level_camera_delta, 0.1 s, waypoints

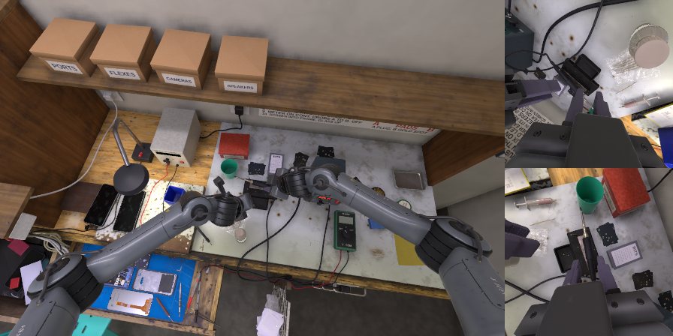R 62 828 305, -35 88 31, 30 -21 93, 32. L -24 817 235, 25 89 37, -90 35 -24, 22. Base. Head -6 66. Camera 1748, 0 91 41, 100 0 0

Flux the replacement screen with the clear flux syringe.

R500500500500500500500 L436529508505533523500 B500500500 E501500
